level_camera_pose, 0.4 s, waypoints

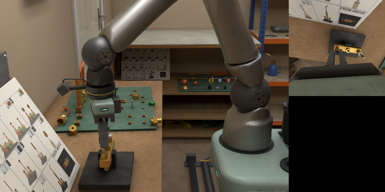R -109 429 845, 0 100 0, -22 0 98, 13. Base. Camera 549, -1 35 94, 100 2 0
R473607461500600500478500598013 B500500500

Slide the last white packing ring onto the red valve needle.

R473610461500600500478500598000
